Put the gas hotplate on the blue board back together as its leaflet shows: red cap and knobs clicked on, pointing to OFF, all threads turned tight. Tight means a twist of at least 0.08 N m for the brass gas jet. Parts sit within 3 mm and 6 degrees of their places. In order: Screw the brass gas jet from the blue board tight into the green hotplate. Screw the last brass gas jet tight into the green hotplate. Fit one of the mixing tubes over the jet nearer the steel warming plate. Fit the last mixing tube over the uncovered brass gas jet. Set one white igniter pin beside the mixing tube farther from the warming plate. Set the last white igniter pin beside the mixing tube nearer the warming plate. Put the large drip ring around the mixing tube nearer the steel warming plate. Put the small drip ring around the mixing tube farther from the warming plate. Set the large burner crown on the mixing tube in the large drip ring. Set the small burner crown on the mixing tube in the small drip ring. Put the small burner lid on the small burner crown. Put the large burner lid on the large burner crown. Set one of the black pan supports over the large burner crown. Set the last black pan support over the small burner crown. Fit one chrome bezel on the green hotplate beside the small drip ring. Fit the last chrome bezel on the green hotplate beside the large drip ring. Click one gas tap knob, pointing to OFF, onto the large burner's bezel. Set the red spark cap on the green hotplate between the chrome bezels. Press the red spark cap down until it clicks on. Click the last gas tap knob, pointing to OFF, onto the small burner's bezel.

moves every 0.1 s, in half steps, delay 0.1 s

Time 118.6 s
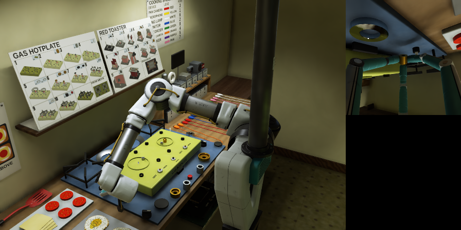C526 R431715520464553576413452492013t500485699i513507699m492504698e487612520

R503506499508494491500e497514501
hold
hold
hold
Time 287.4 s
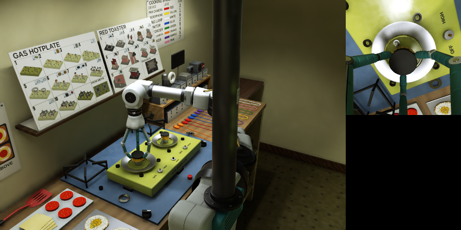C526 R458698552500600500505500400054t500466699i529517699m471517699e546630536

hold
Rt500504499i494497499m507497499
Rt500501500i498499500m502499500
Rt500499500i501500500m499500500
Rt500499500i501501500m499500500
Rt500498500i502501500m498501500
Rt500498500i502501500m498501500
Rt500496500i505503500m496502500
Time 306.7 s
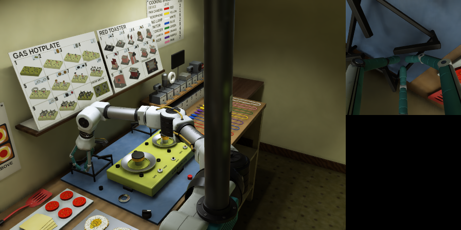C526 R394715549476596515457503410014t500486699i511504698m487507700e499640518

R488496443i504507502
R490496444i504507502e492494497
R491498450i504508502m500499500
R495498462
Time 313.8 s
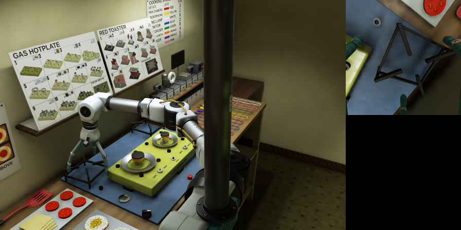C526 R405707544487599506413485548175t500405699i581547699m419547700e503635520

R499558497
R499554497
R502542497
R502526497
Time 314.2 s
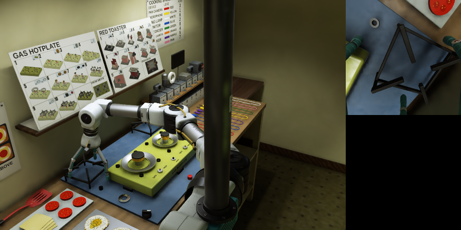C526 R405716544487599506413486547175t500405699i581547699m419547700e502639520

R502512497
hold
Rt500503500i498498500m502499500
Rt500509500i493496500m507496500
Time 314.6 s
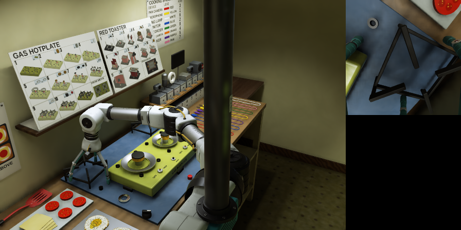C526 R405718544487599506413486548175t500405699i581547699m419547700e502640520

Rt500512500i490494500m510494500
Rt500512500i490494500m510494500
Rt500512500i500501500m499501500
Rt500512500i501501501
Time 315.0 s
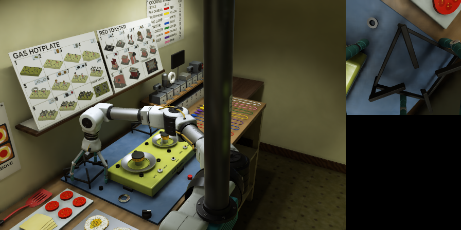C526 R405718544487599506413485548155t500419700i574542699m425543699e502640520

Rt500512500
Rt500512500
Rt500512500i500501500
Rt500512500
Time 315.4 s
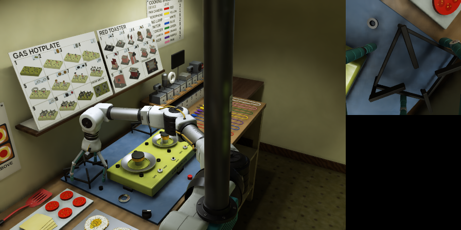C526 R405718544487599506413485547146t500437700i575543700m423545699e502640520

Rt500511500
Rt500503500i493496501m509495502
Rt500501500i499499500m502498500
Rt500502500i499499501m502499501
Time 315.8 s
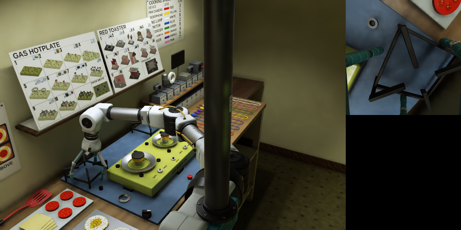C526 R405718544487599506413485547137t500448700i574542700m424543699e502640520

Rt500509499i491495502m510494503
Rt500515498i481490503m520489504
Rt500515498i477487503m524487504
hold
Ri478491503
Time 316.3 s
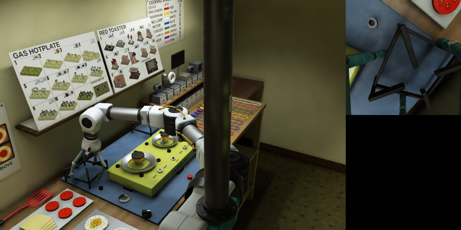C526 R405718544486599506413485547126t500459698i572538700m425541700e502640520

Rm524488504
Ri478493503
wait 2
R502484497
R502468497i477493503
R501448496m524489504
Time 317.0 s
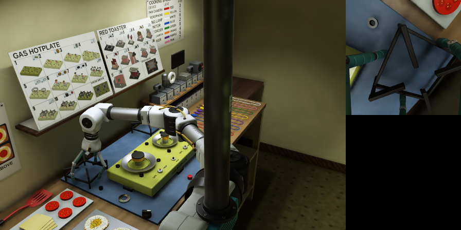C526 R405718544487599506413485547125t500459698i572538700m425541700e503640520

R501428496i477494503
R501406496i476494503m524495503
R502384497t500501500i474495503m526498503
R517374497m526499503
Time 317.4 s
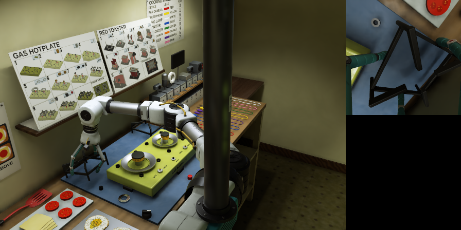C526 R405708544487599505413486548120t500465698i572537701m426536701e503636520

R534374497502502501500i476496503m526500503e526444508
R564398498502504501500t500500501i476497503e558456518
R592426500502506501500t500499500m525499503e587470526
R613456502502506501500i475497503e609490529
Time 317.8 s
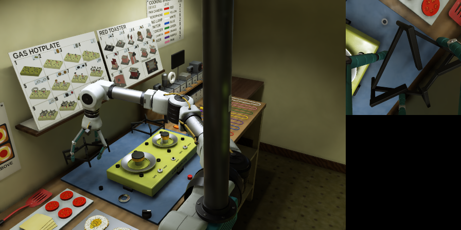C526 R413690544487599506414485549122t500463698i573538701m427539701e510626522

R626478504501508503500e626504529
R629488504501508503500e628508523
R630492502501508503500e630508517
R630494502500508500500i474498503m525499503
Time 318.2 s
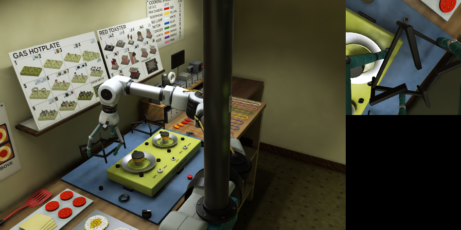C526 R429688546486599507416484552122t500463698i573538701m427539701e525626526

R628494501500508500500t500499500
R627496503500508500500
R624504503499508502500
R613528502499508502500
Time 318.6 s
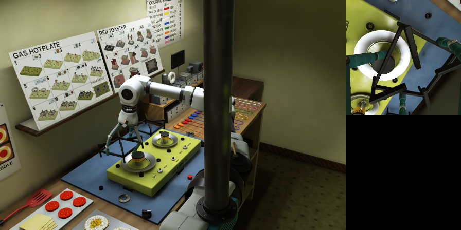C526 R449688547486599508418484555124t500461698i573538701m427540701e544628527

R592554500i474498503
R562566499500504500500
R531560497
R512538496
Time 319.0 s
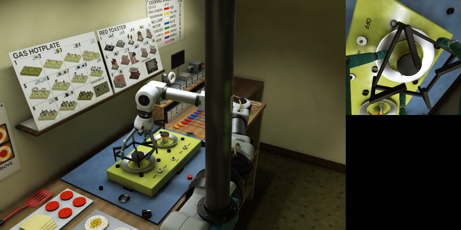C526 R463697548486599508420484558124t500461698i573539701m427540701e561633525

Rt500500501i474498503m524498503
hold
R502496497502500501500
Ri474498503
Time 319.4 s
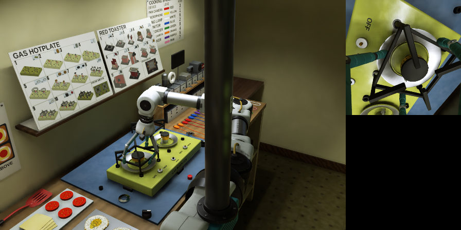C526 R464700548486599508420484558125t500460699i573539701m426540701e561633524

hold
hold
R502494497502498504500
R502498497505498506500
R503502495
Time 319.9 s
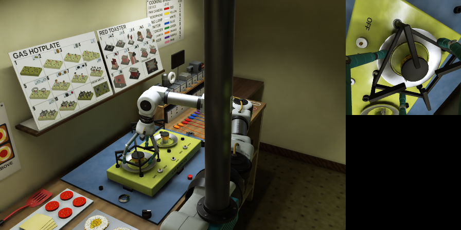C526 R464700548485598509420483558125t500460699i573540701m426540701e562633524

R503506495504498505500
R501508496
R501510498i473498503
R502506497
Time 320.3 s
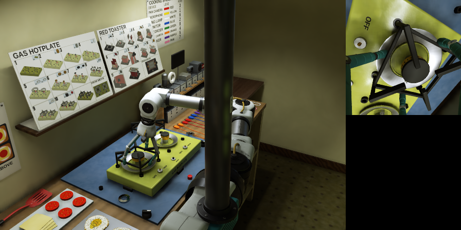C526 R464702548483598510420480557125t500460699i573540701m426540701e564634524

R502502497
hold
hold
hold
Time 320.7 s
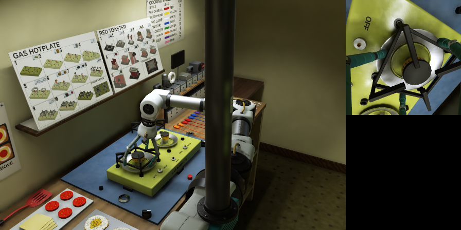C526 R464703548483598510420480556125t500460699i573540701m426540701e564634524

hold
R499492497i482495503m517496503
R499488497t500501500i493499501m506499501
R499484497t500499500i500501500m500501500
R501480496t500499500i501502500m499501500
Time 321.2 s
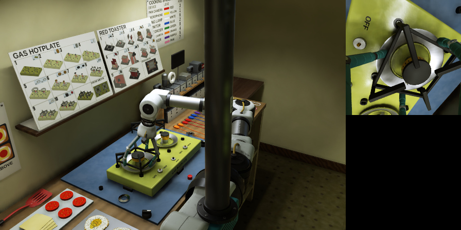C526 R464703548483598510420480556127t500459699i574539700m425540701e564634524

R501478496t500498500i501502500m499501500
R502478497t500499499i501501500m498501500
R499476497t500495500i505503500m495504500
R499472497t500484500i508506500m494505500
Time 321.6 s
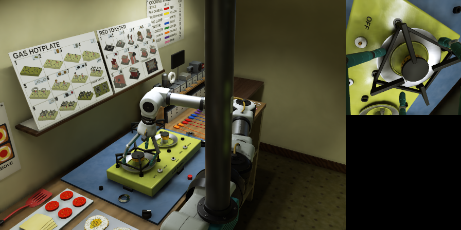C526 R464700548482598510420480557134t500454699i575541700m423542701e564634524

R499468497t500469499m495505499
R501464496t500468499i503503499
R502458497t500471500
R502456497t500482501
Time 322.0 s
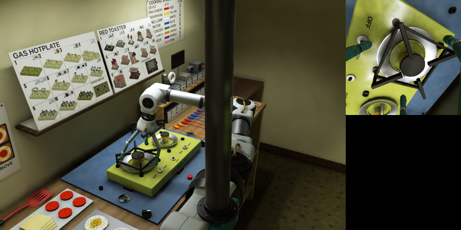C526 R464695548482598510420480557172t500414699i583547700m417547700e564633524

R501464498i501501500
Rt500498500
hold
R501496496
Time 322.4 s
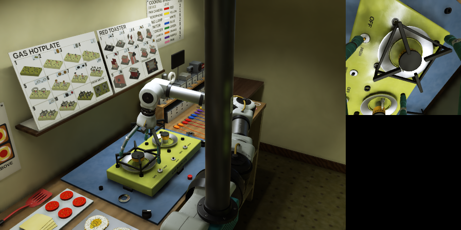C526 R464691548482598510420480557175t500405700i584548699m417548700e563632524

hold
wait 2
R499478497498500496500e489488505
R499460497494500491500
R496458499489500480500
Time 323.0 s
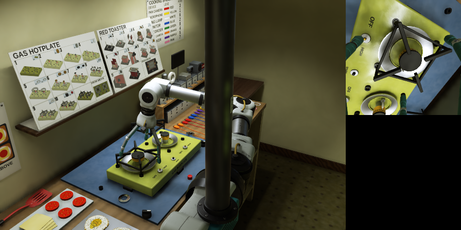C526 R464689548484598509420482557175t500405699i584548700m417548700e562631524

R493472500485500473500
R493488500485500473500
R496494499489500478500
Ri499500500
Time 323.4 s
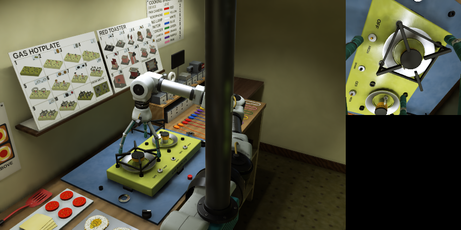C526 R464686548496600502418495557175t500405699i584548700m417548700e554629526

R502494497497500493500i498499500
Rm501500500
hold
hold
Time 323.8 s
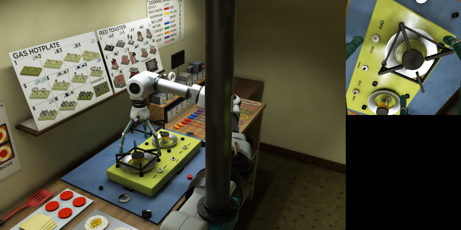C526 R464686548500600500418500557175t500405699i582547700m418547700e549628526

hold
B500497500
B500491500
B500482500
B500472500
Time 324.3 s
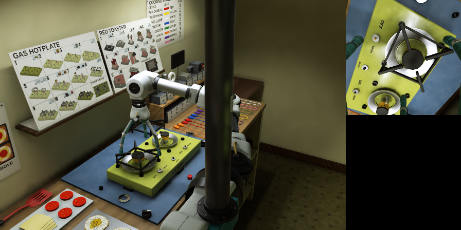C526 R465685549500600500418500557175t500405699i582547700m418547700e551628529

B500462499
R505502503 B500454499
B500447499
B500442500
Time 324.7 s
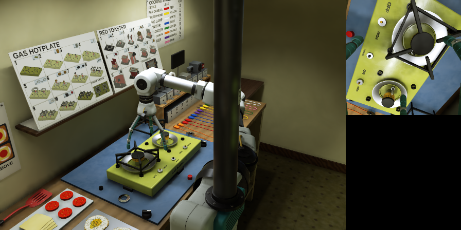C526 R472685560500600500418500558175t500405699i582547700m418547700e558628539

B500439500
B500437499
B500436499
B500436499
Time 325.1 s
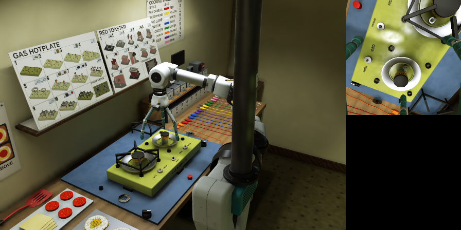C526 R488686585500600500418500558175t500405699i582547700m418547700e575628566

B500438499
B500442499
B500448499
B500454500
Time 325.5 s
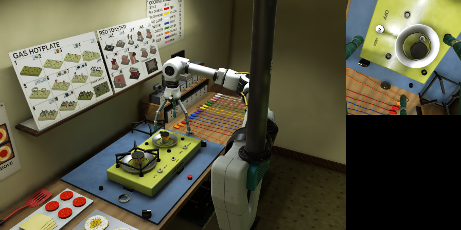C526 R499686604500600500419500558175t500405699i582547700m418547700e584628582

B500462500
B500470500
B500480499
B500490500
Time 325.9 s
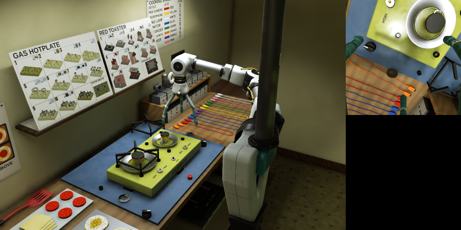C526 R509686619500600500419500558175t500405699i582547700m418547700e594628597

hold
hold
hold
hold
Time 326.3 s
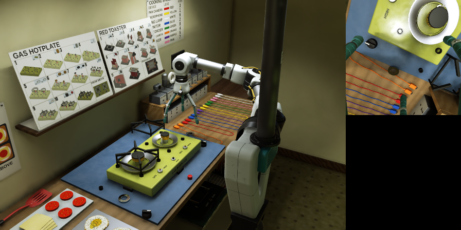C526 R509685619500600500418500558175t500405699i582547700m418547700e594628598

hold
hold
hold
hold
